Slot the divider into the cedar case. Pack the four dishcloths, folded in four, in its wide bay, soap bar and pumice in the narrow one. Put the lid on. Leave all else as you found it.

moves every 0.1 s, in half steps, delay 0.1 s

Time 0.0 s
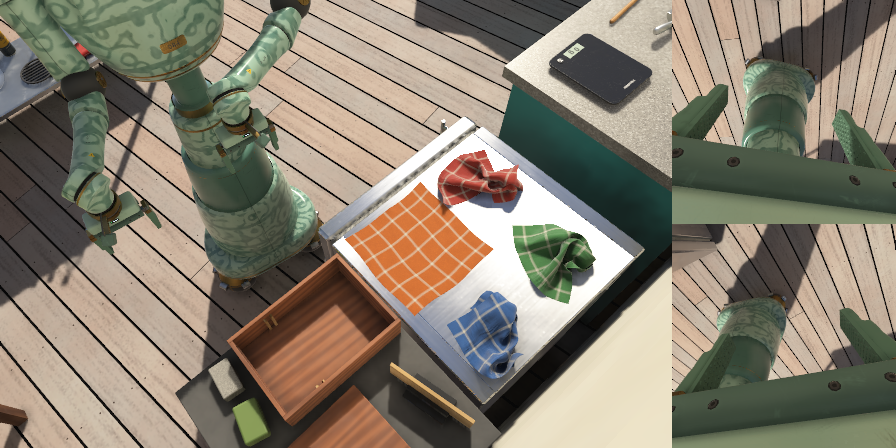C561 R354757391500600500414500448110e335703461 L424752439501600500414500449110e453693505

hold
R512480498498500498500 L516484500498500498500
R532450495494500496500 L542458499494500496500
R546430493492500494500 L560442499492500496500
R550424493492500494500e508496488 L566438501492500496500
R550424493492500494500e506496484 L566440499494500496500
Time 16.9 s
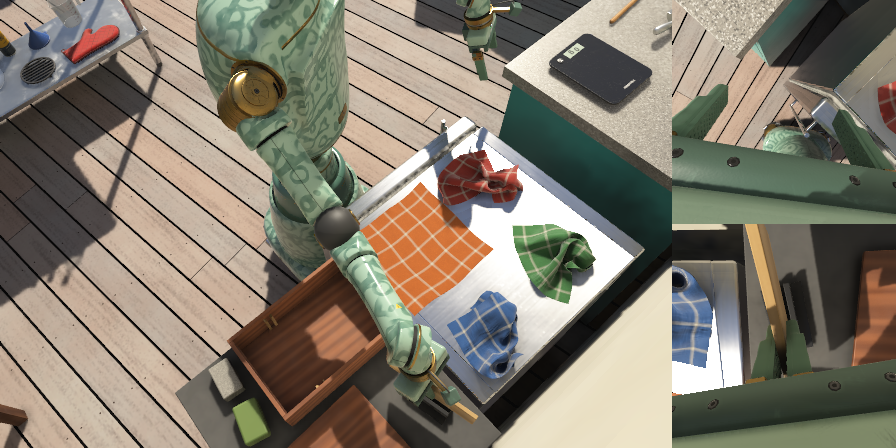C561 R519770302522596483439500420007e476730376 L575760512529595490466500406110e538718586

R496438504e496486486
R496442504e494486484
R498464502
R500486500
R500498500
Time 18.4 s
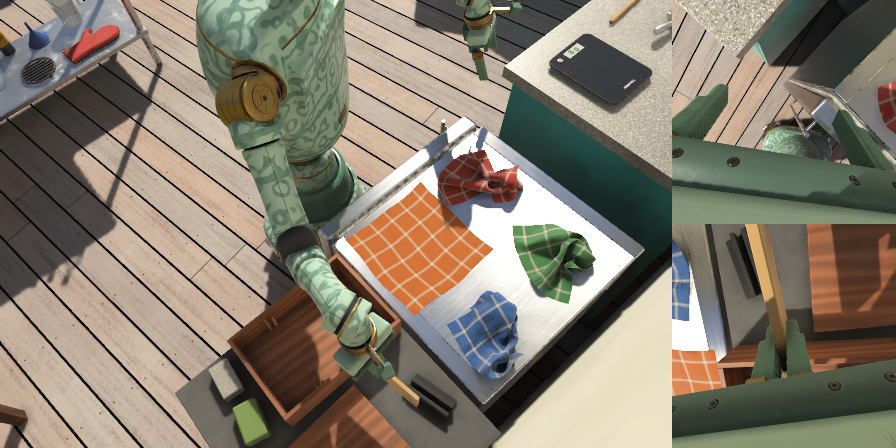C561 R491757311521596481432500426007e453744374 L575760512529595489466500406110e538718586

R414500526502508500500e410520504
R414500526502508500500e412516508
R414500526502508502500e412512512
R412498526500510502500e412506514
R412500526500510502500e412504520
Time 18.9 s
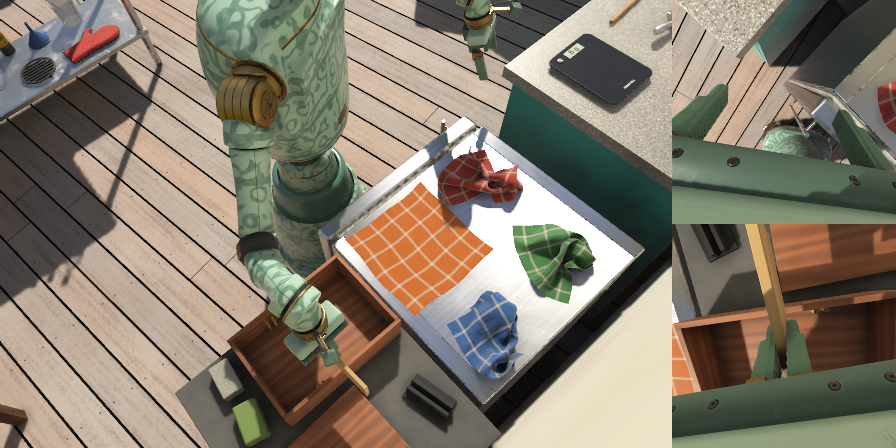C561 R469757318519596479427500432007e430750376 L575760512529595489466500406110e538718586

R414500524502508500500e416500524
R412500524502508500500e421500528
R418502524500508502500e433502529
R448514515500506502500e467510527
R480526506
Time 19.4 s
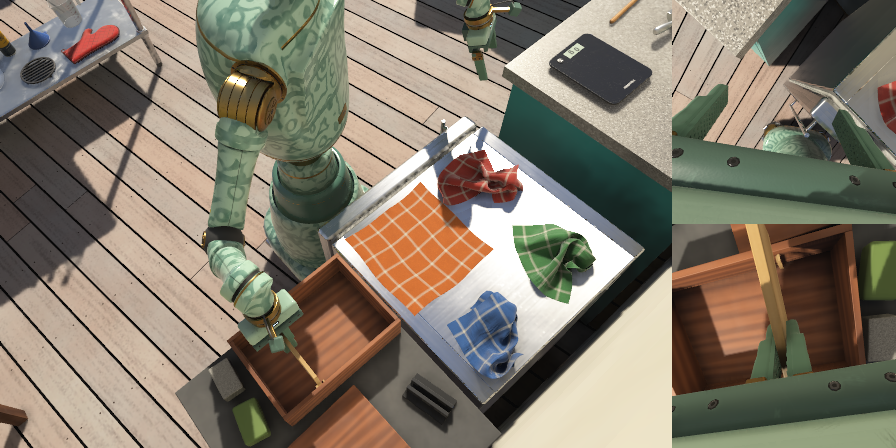C561 R447757324518596478422500437007e410751383 L575760512529595489466500406110e538718586

R498520500
R500508500
hold
hold
hold
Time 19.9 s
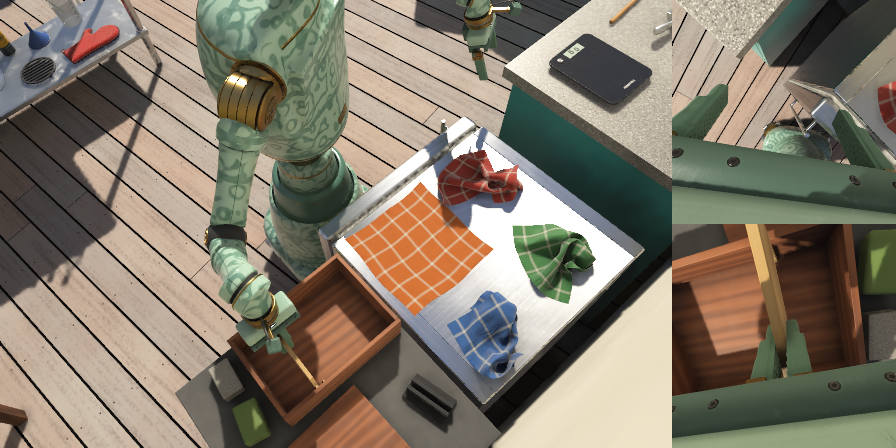C561 R446761324517596478422500438007e410754386 L575760512529595490466500406110e538718586

R502502502
R504506506500498500500
R504508506
R504508506500498498500
R504508506
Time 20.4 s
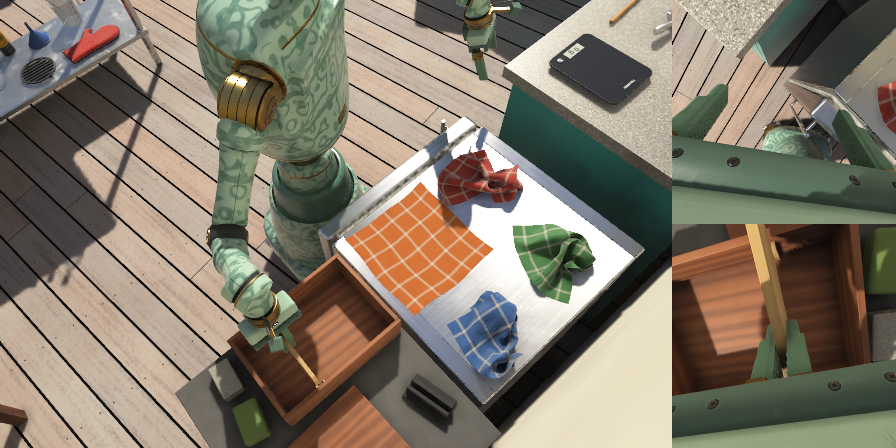C561 R447762325517596478422500437007e410755387 L575760512529595490466500406110e538718586

R502508504
R500510502
R498512500
R498512500
R500510500
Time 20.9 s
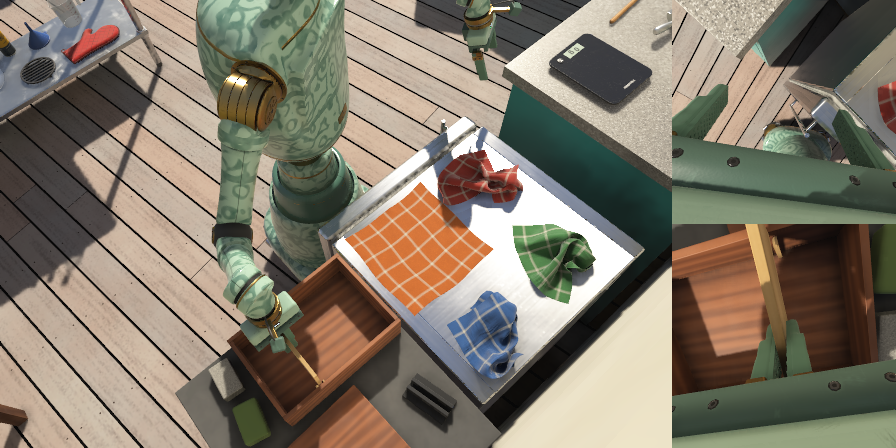C561 R447765326518596478423500437007e412757389 L575760512529595490466500406110e538718586

R500510500
R500508500
R498504500
hold
hold
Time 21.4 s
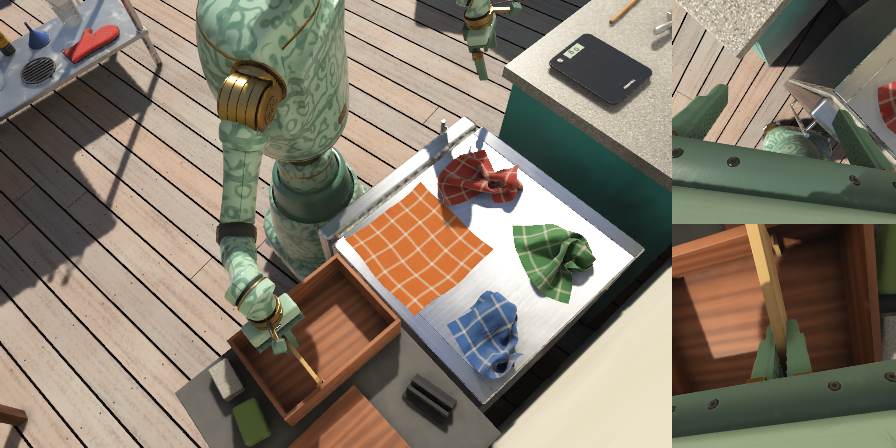C561 R447767326518596478423500436007e414759391 L575760512529595490466500406110e538718586

R500500502
R500502502
R500506500
R500510500
R500512500
R500510500
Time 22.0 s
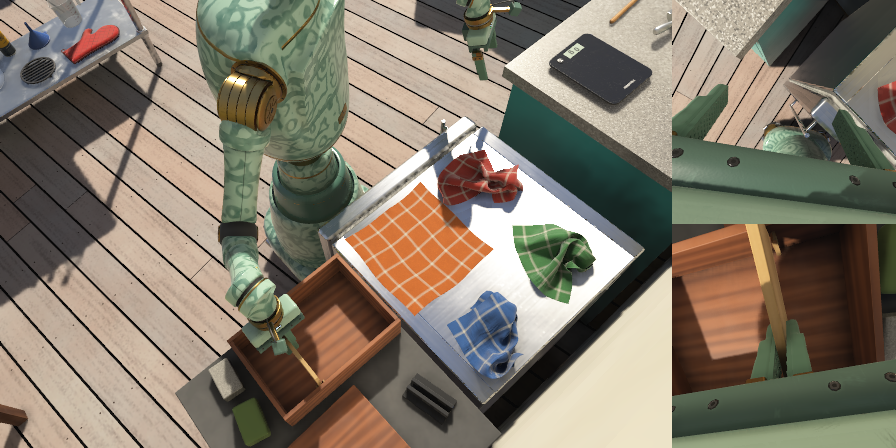C561 R448769326518596478423500436007e415759392 L575760512529595490466500406110e538718586

R500510500500498500500
R500510502
R498510502
R498510500
R500512500
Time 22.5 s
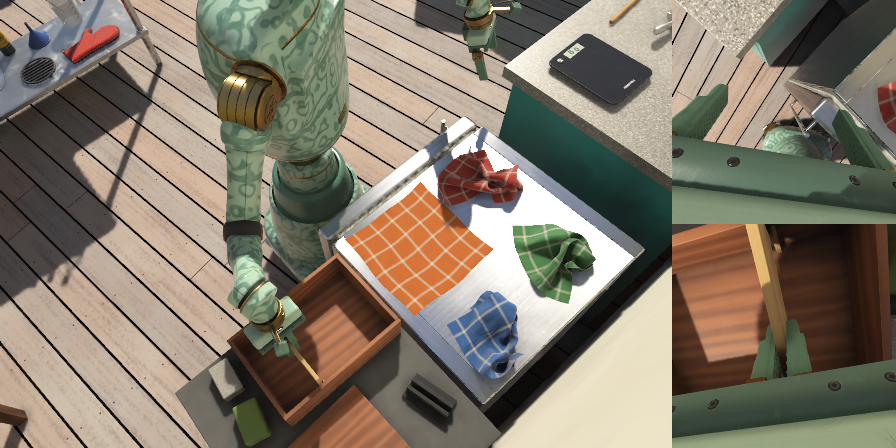C561 R448772326518596478423500436007e417761394 L575760512529595490466500406110e538718586

R500512500
R500510500e500502504
R500508500
R498510502
R500510502
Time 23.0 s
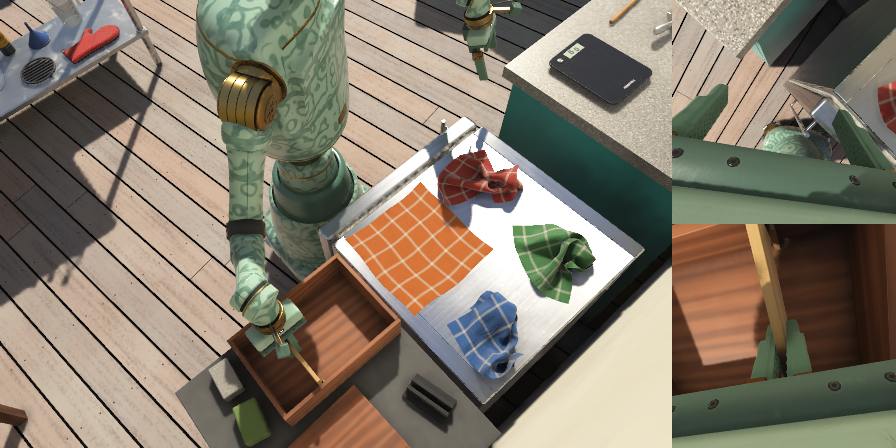C561 R448775326518596478423500436007e419762395 L575760512529595490466500406110e538718586

R500510500
R500510500
R498512500
R498512500
R500510500
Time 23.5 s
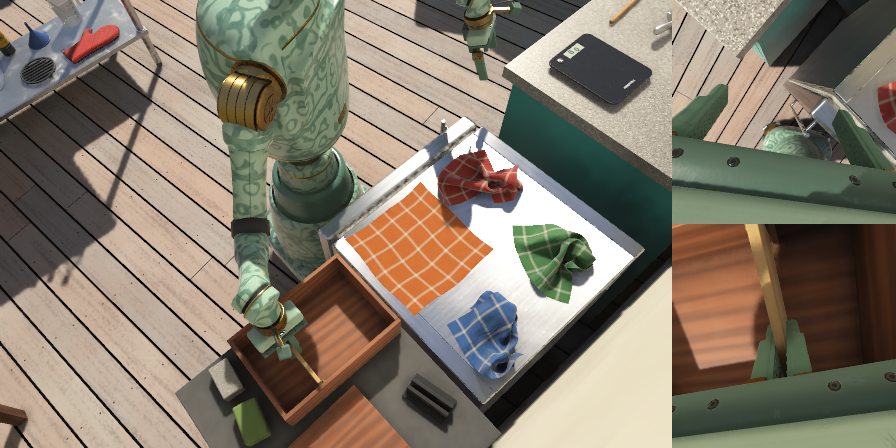C561 R448778326518596478423500436007e421764397 L575760512529595490466500406110e538718586

R500510502
R500510502
R500510500
R500510500
R500510500
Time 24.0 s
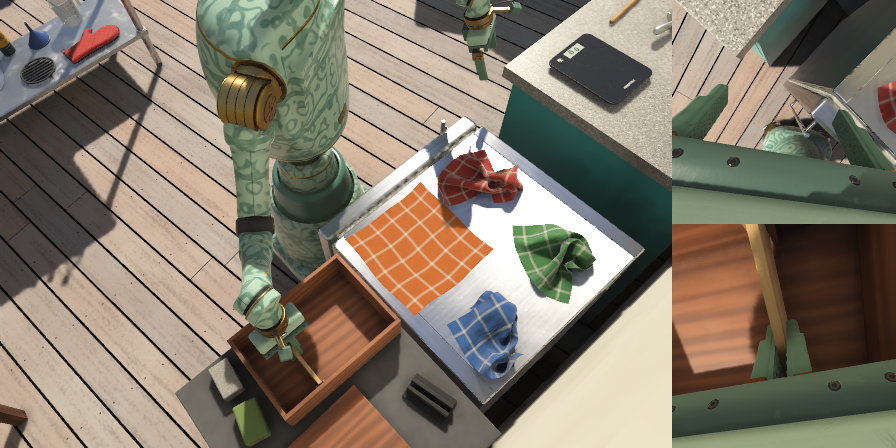C561 R448781326518596478423500436007e424765399 L575760512529595490466500406110e538718586

R500510500
R498510502
R498512502
R500512500
R500498500
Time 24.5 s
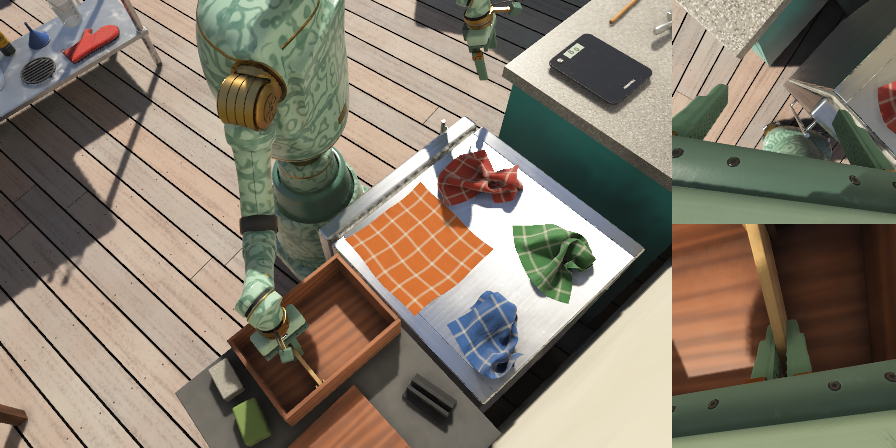C561 R448784326518596478423500436007e425766401 L575760512529595489466500406110e538718586

hold
hold
hold
hold
hold
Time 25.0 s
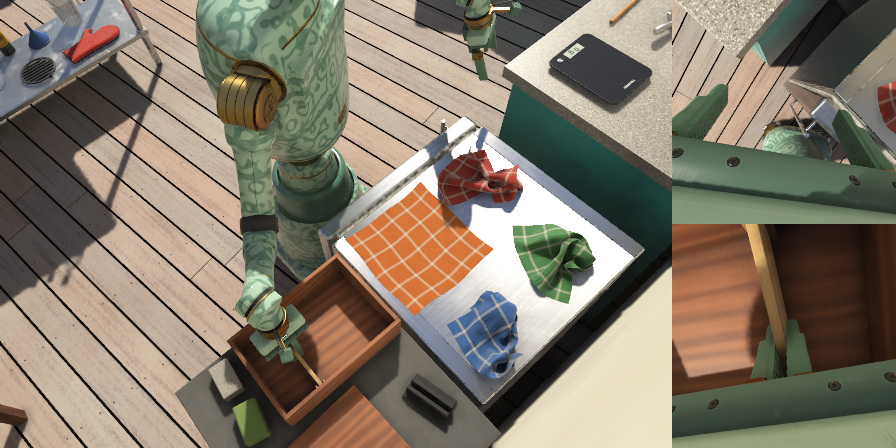C561 R448784326518596478423500436007e426766400 L575760512529595489466500406110e538718586

R500500500502500500510
hold
hold
hold
hold
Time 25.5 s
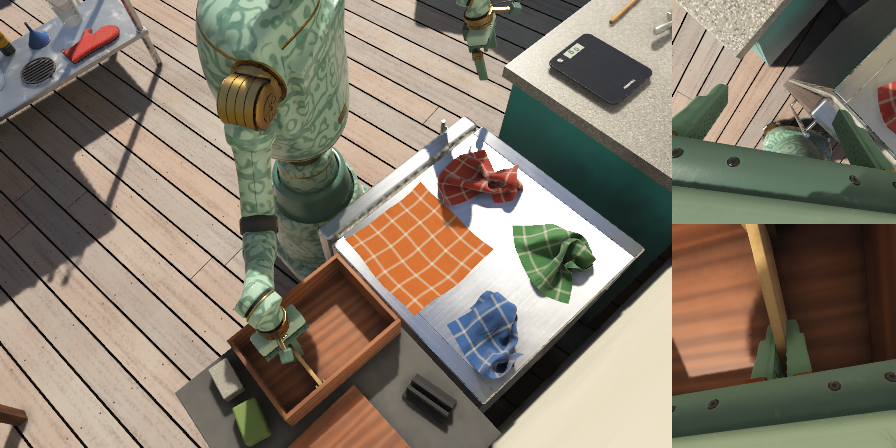C561 R448784326518596479423501436015e425766400 L575760512529595490466500406110e538718586

hold
R498498500500500502518
hold
hold
R500500500
R500486502
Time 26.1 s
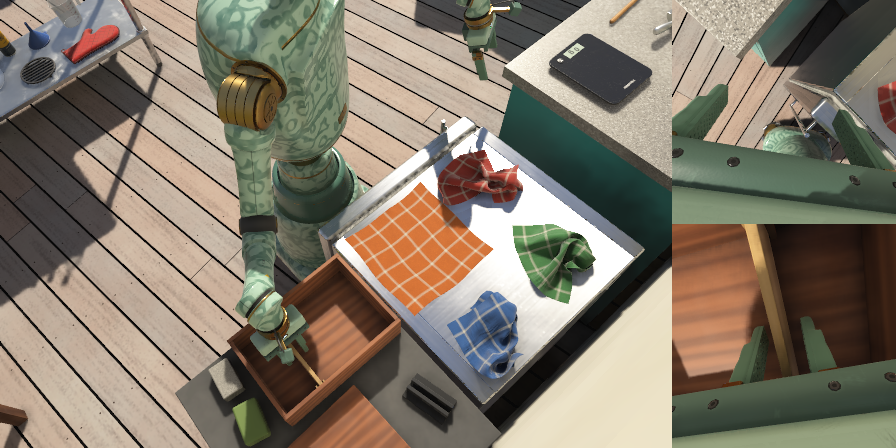C561 R448784326518596479423500436035e425766400 L575760512529595490466500406110e538718586

R498462502
R498444502500500498505
R496440502
R502438506502494502505
R514430516506486506500
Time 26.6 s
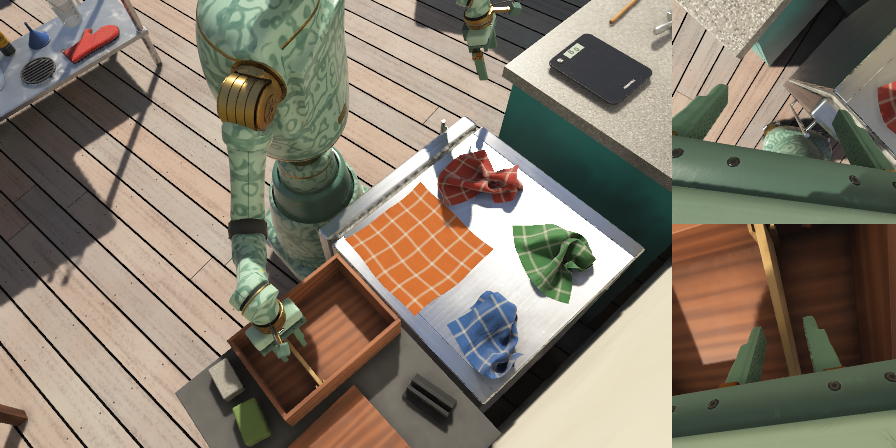C561 R447774326518596479423500436040e418762395 L575760512529595489466500406110e538718586

R522426524510482510505
R523426528512480510500
R516442524510484508500
R508470512
R504492502502498500500
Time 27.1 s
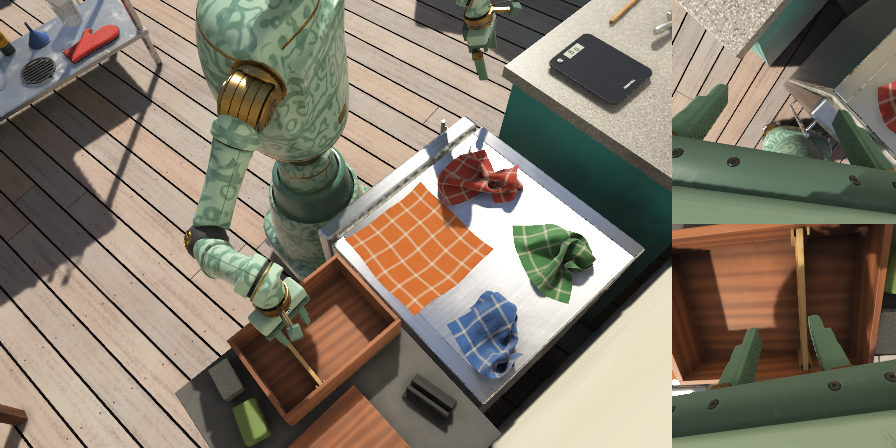C561 R452756332513598488433500426050e402743380 L575760512529595489466500406110e538718586

R500500500
hold
R500500500
R504500500 B500500499
R508500502500498500500 B500500497
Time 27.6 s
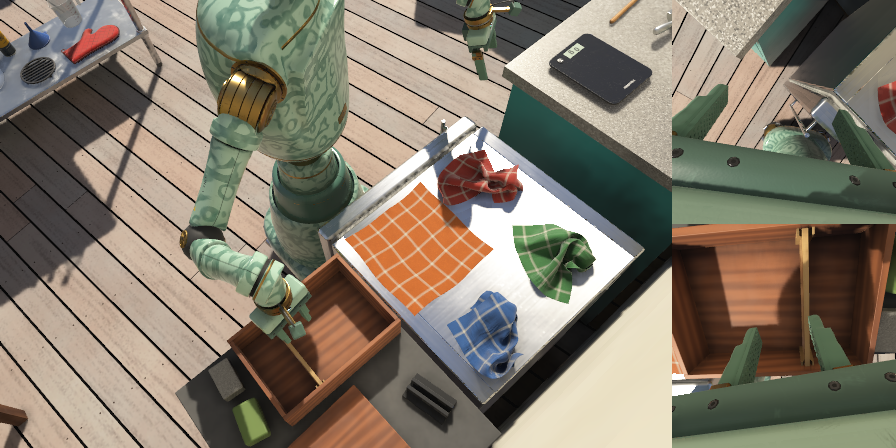C561 R453755332513599489434500425050e401742379 L575760512529595489466500406110e538718586

R510498502 B500500495
R514498502500496500500 B500500493
R518500502 B500500492
R522500502500496500500 B500500490
R526498502500496500500 B500500489
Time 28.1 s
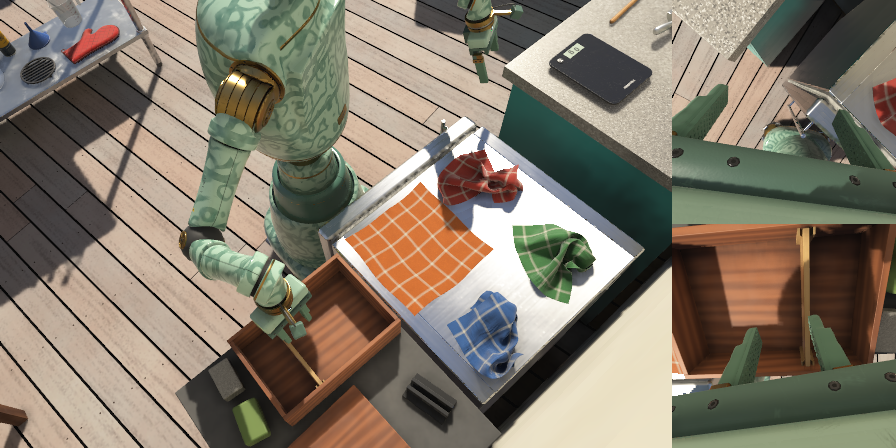C561 R453755332512599489434500425050e401742378 L576760509529595489464500407110e540718584

R528498501500494500500 B500500487
R530500503500494498500 B500500486
R534500503500494498500 B500500484
R538500503500494500500 B500500483
R540498503500492500500 B500500482
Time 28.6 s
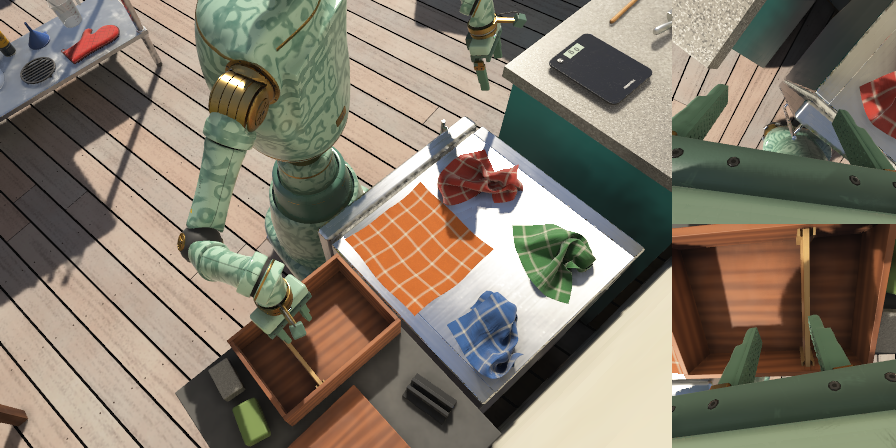C561 R453755332513599489434500425050e400742377 L576760502528595487459500409110e545718579

R542498505500492500500 B500500482
R544500505500492498500 B500500480
R548500505500492498500 B500500479
R550500505500490500500 B500500478
R550498505500490500500 B500500478
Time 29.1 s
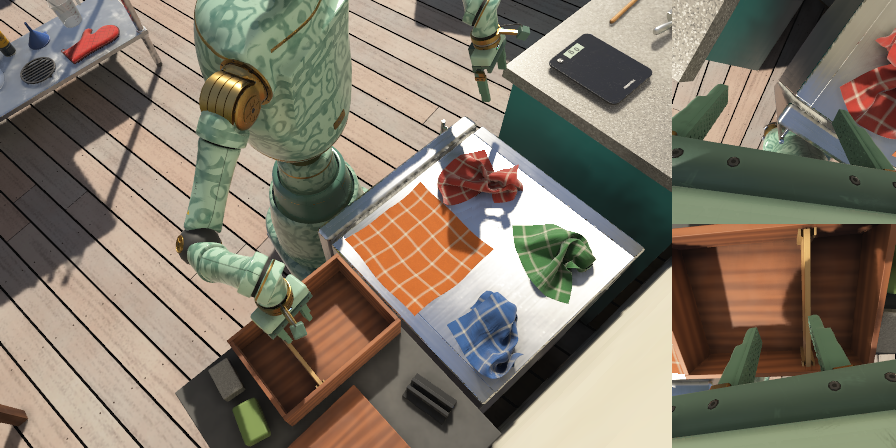C561 R453755332512599489434500425050e400742376 L576760491527595485452500412110e550718571

R550498505500490498500e530496485 B500500477
R552498505500490498500 B500500476
R554498505500490498500 B500500476
R556500507500490500500 B500500475
R556500507500490500500 B500500475
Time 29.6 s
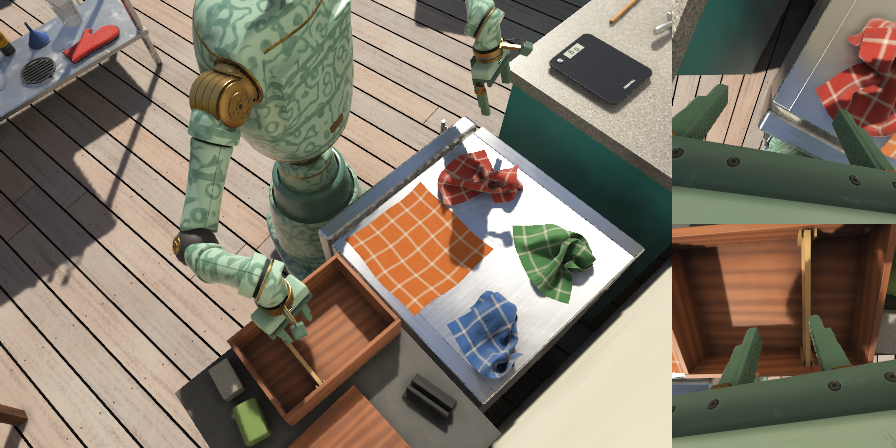C561 R453755332513599490434500425050e398741376 L576760480526595483445500417110e557718561

R554498507498490498500 B500500475
R554498505498490498500 B500500476
R554500505500492500500 B500500476
R556500507500490500500 B500500476
R554498507500490498500 B500500476
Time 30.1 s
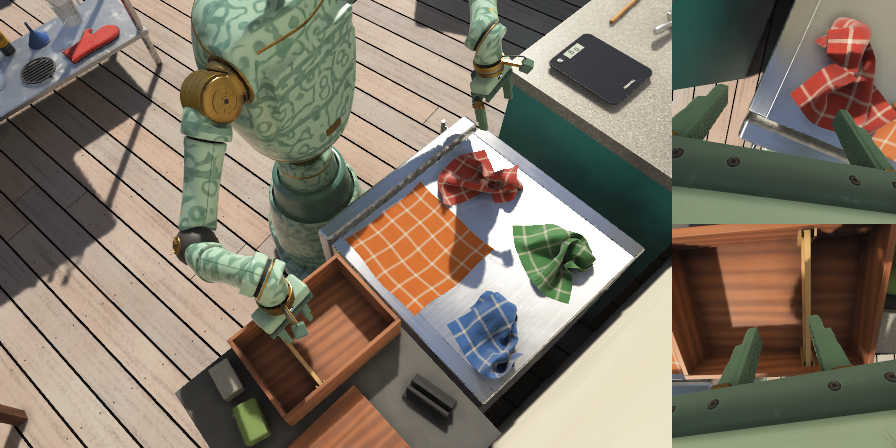C561 R453755332512599489434500425050e399740376 L574760468524595481438500421110e562718550

R552498505500490498500 B500500476
R550498505500490498500 B500500477
R548498505500492500500 B500500478
R548498505500492500500 B500500479
R546500505500492500500 B500500479
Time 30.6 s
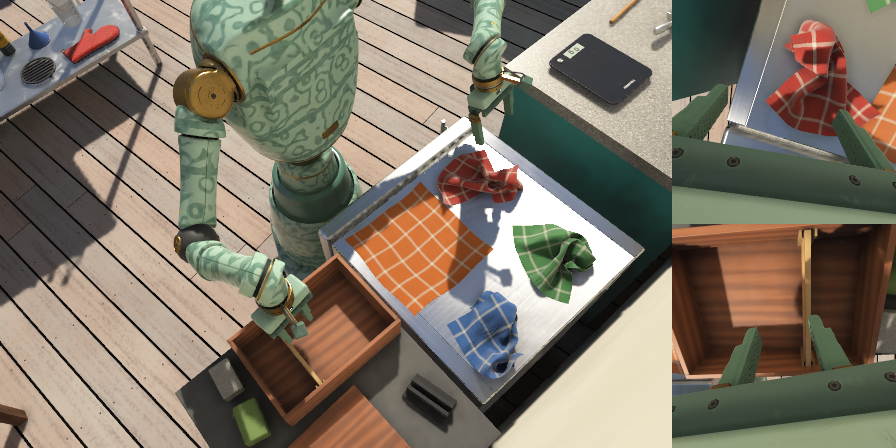C561 R453755332512599489434500425050e399740377 L571760456522595479431500428110e567718539

R542500505498492498500e528496493 B500500480
R540498505498492498500e526496494 B500500482
R538498503500492500500 B500500483
R534498503500494500500 B500500484
R532498503500494498500 B500500485
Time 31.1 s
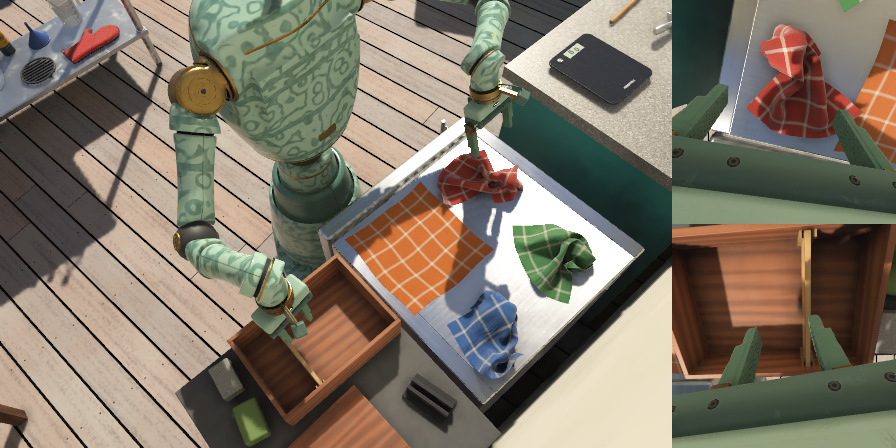C561 R453755332512599489434500425050e399739378 L568760447521595477426500433110e570718530

R528500503 B500500487
R526500504500496500500 B500500488
R522498504500496500500 B500500490
R518498502500496500500 B500500491
R516500502 B500500493
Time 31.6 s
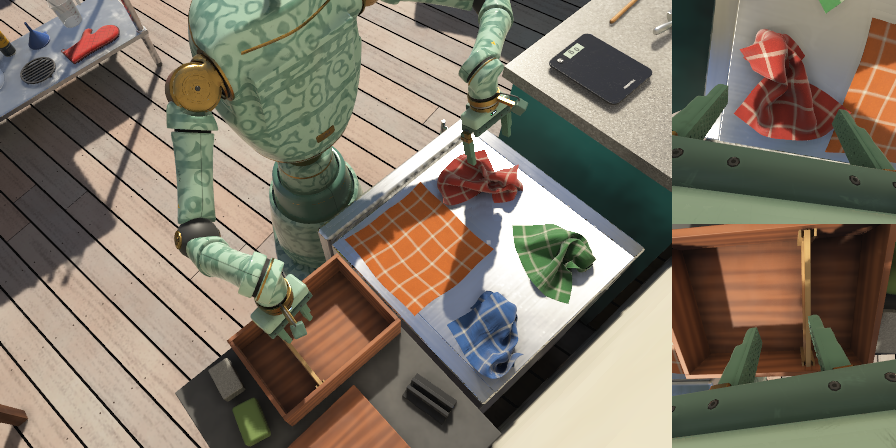C561 R453755332513599489434500425050e400739379 L566760441520595476423500436110e572718524

R512500502498498500500 B500500494
R508498502 B500500496
R504498502500498500500
hold
hold
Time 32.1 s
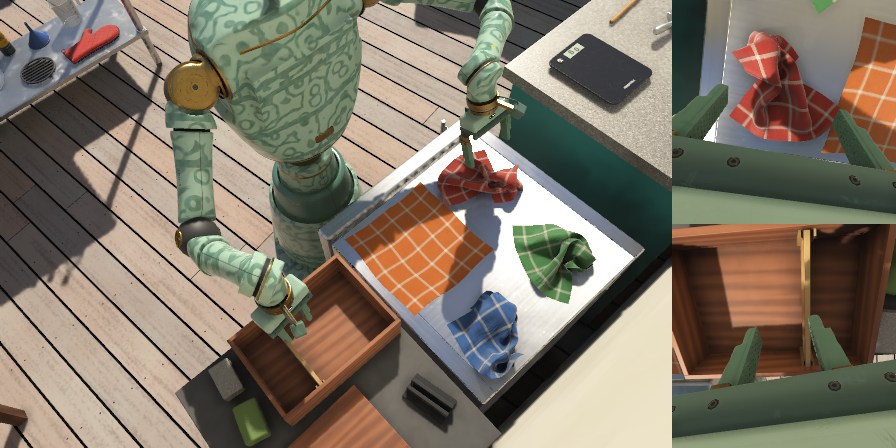C561 R453755332512599489434500425050e400739380 L565760439519595476422500437110e572718521

hold
L500498500
R500496500e496502492 L500496500e504504498
Re494506484 Le508510496
Re492510480 Le510516496
Re490510478 Le512516494
Re490508478 Le512516494
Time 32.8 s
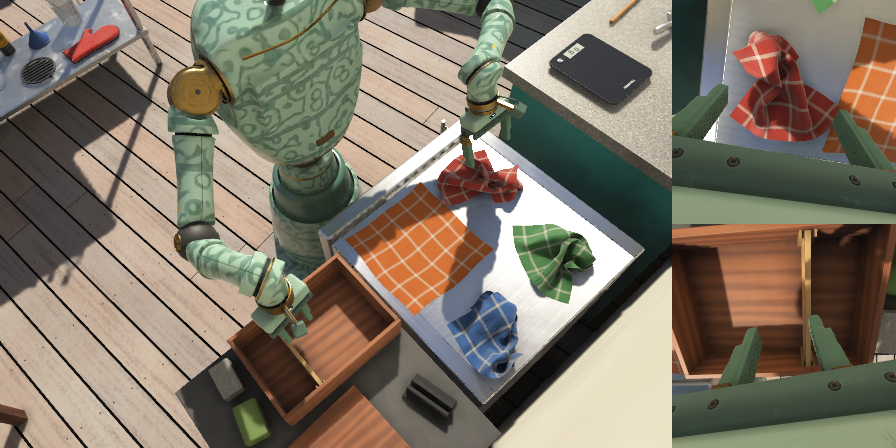C561 R453755332512599489434500425050e399740377 L565760439519595476422500437110e573720521

R498498502e490508478 Le512516494
Re490504480 L500500502e510514494
R500502500e492504484 Le508512494
Re494502490
hold
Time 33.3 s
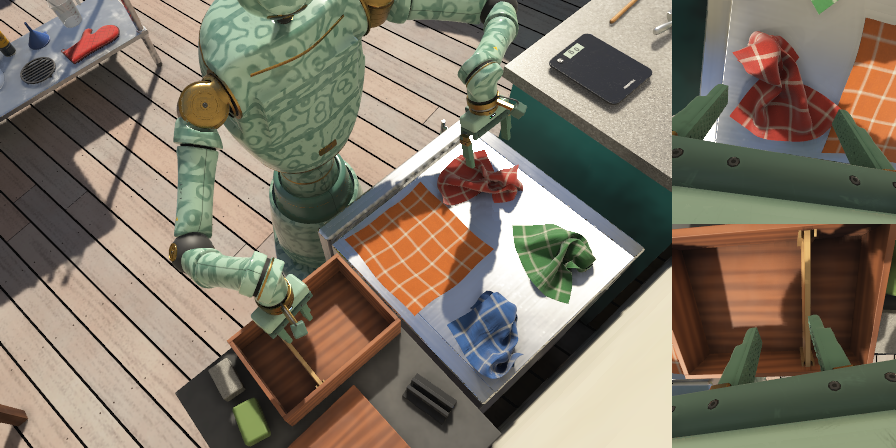C561 R453755332512599489434500425050e396742372 L565760439519595476422500437110e576724519

R498498502
hold
hold
hold
R518502510500486502500 L496502488504514500495
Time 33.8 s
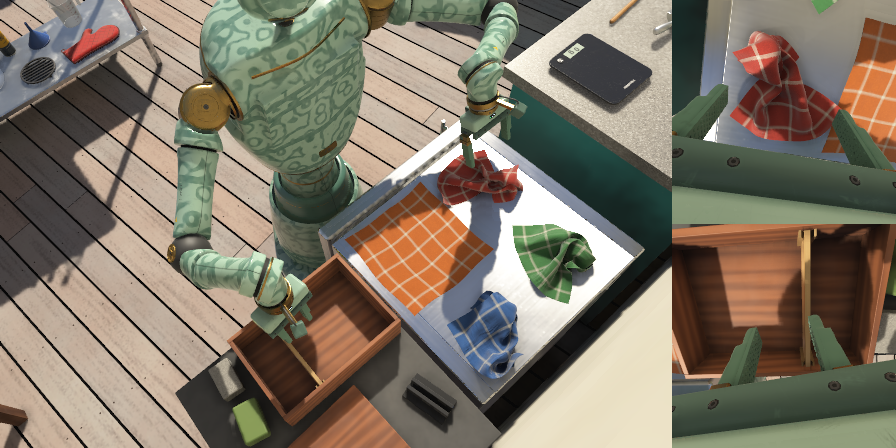C561 R453755332513599489434500425050e396741371 L565760439519595476422500437110e576724519

R534504519500474504500 L494502474506530500490
R542506521500470504500 L495502468508534500500
R542506519500470504500 L495502470508534498495
R542506521500468504500 L493502470506534498500
R542504521500468502500 L493502470506534500495
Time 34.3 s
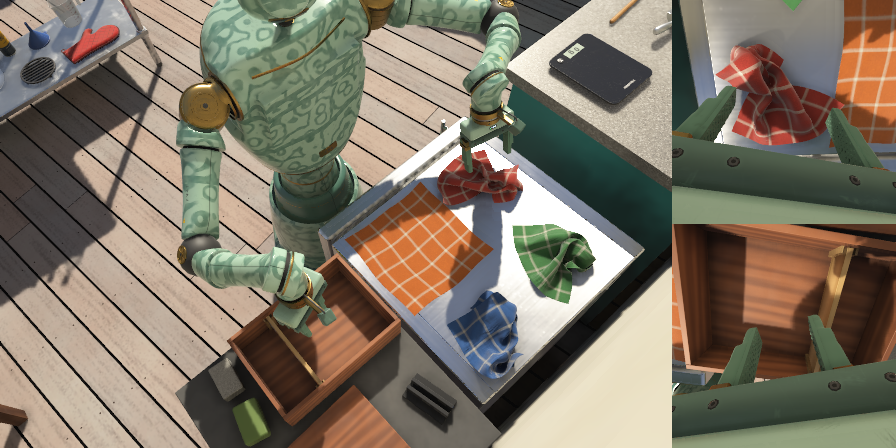C561 R462756337511599492454498411050e401741370 L564760432514597478408504460095e576726512

R542504521500470502500 L493502472508534500500
R542504521500470504500 L493500470508536498495
R540506521500468504500 L493500470506534498500
R540504521500468504500 L495502470506534500495
R540504521500470504500 L495502472506534500500
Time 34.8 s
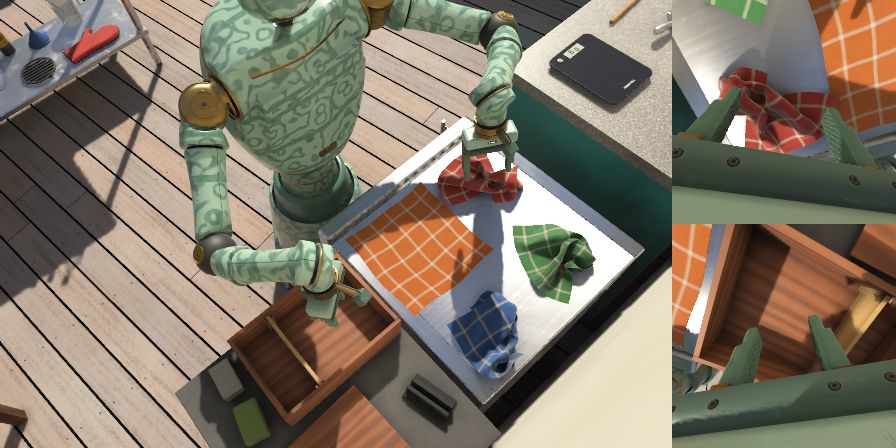C561 R473758342510599496482497402050e410740370 L562761424508598481401506492080e574727503

R540504521500470502500 L493502472506534498495e487510462
R540506521500470502500 L493502472508534498500e485510460
R540506521500470504500 L493502470508534500495
R542504519498468504500 L495500470506534500500
R542504519498468504500 L495502472506534498495
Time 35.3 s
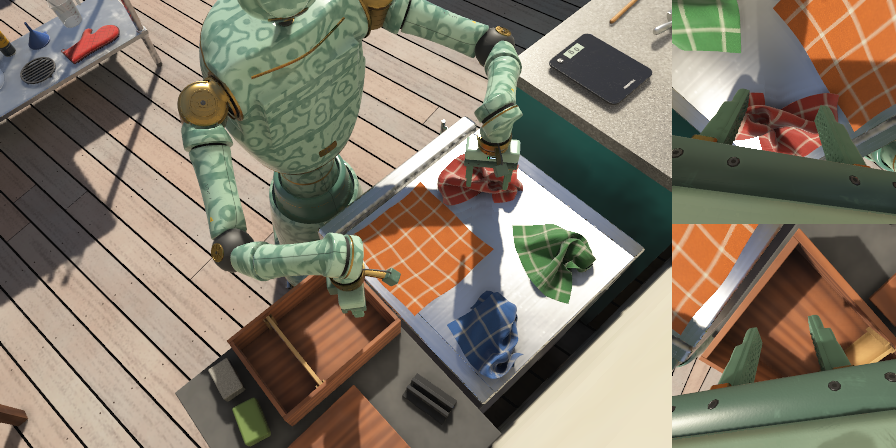C561 R485760348507600498510497401050e420739371 L561762416502599487403506525070e571729492

R540504521500470504500 L495502472506534498500
R540504521500470502500 L493500472508534498495
R540506521500470502500 L493500472508534500500
R540504521500468504500 L495502472506534500495
R540504521500468504500 L495502472506534498500
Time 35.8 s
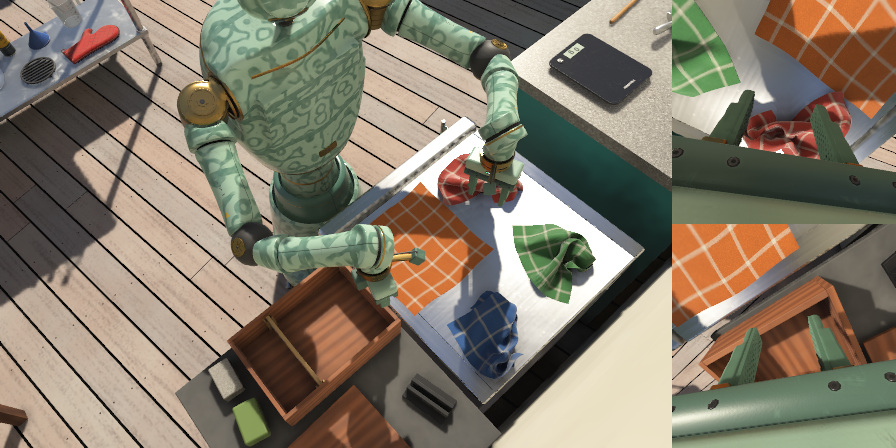C561 R496761353503600499539498408050e431737373 L560762408500600494416503554055e566728482

R542504521500470504500 L495500472506534498495
R542504519500470502500 L495500470506534498500
R536504517500472502500 L496500474506532498500
R522502514500482502500 L498500484504520498500
hold
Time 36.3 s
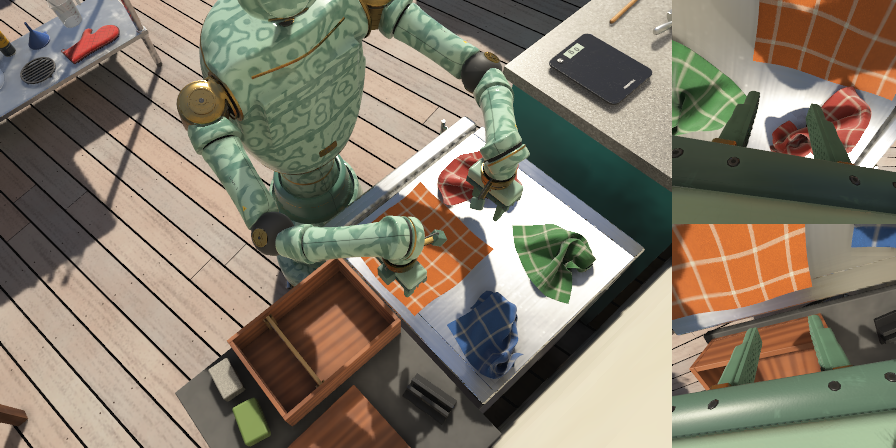C561 R507763358500600501562501422050e442734378 L559763401500600500437500577050e560727471

hold
hold
hold
R500500500
R504512498 L500512496
R510534494e518530524 L502536486e480528486
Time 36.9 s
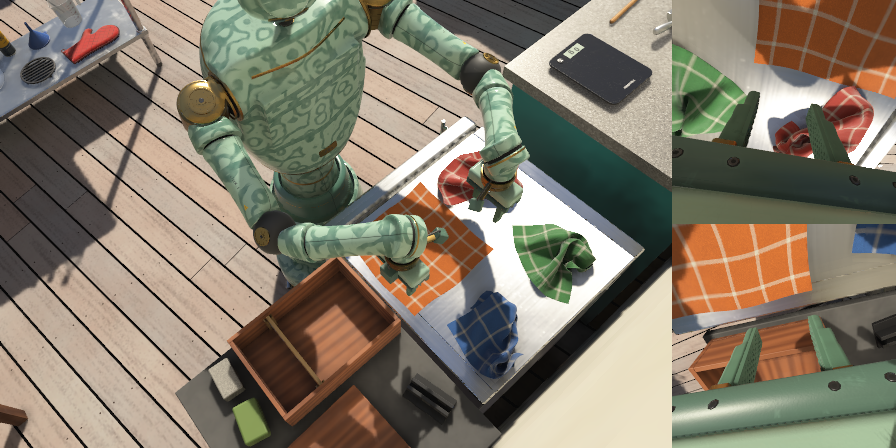C561 R507763358500600500563500422050e443734378 L559763400500600500437500578050e559727470

R516552490e527542537 L502552478
R518558490e531540543 L502558476
R518556490498500498500e533534545 L504556478500500500500
R516556490e533528545 L502556478
R516558490e533518541 L502556478
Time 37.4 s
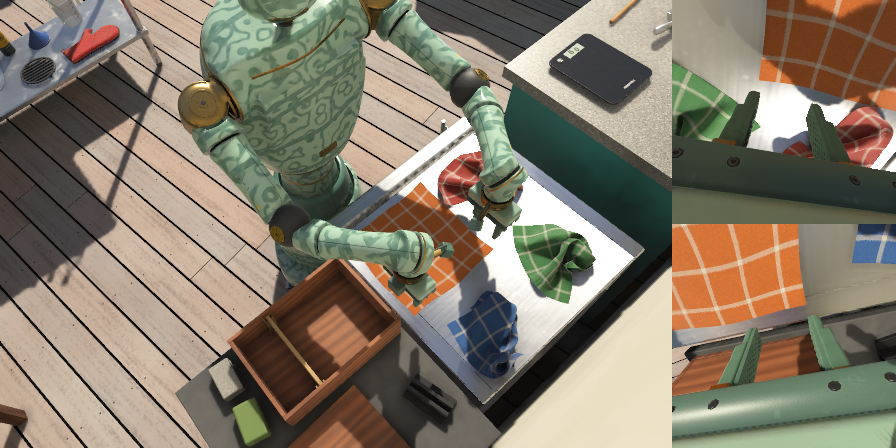C561 R511775355500600501563500422050e450742387 L560776395500600501437499578050e553734465

R518558488e533510537 L502558476
R514550492 L502550482
R506538498 L502536492
R502522500498500500500 L500522498
R500510500
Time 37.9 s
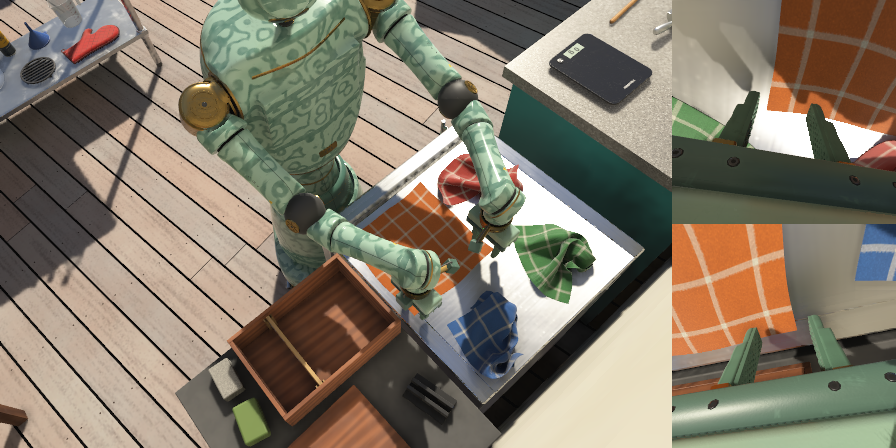C561 R515789353500600500563500422050e457745395 L561789390500600501437499578050e546736461

hold
hold
hold
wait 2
R498496502
hold
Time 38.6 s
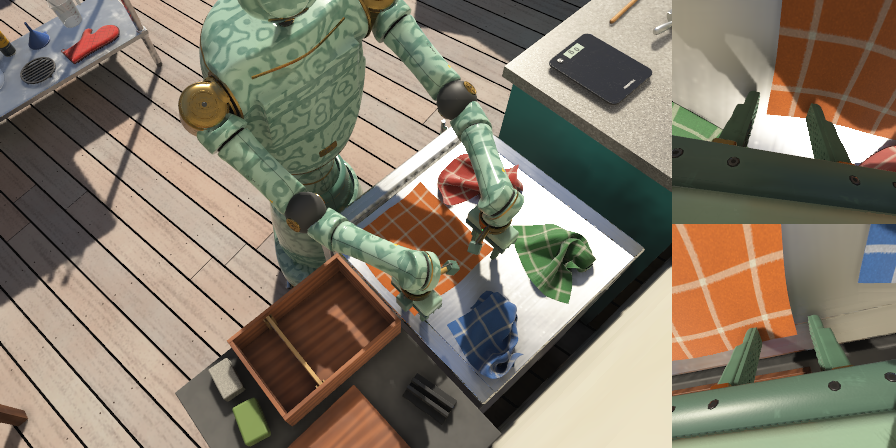C561 R515791353500600500563500422050e457746396 L561791390500600500437500578050e546737461

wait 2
R500500500
L498500502
R500502500 L498502502
hold
R498502502 L500502500
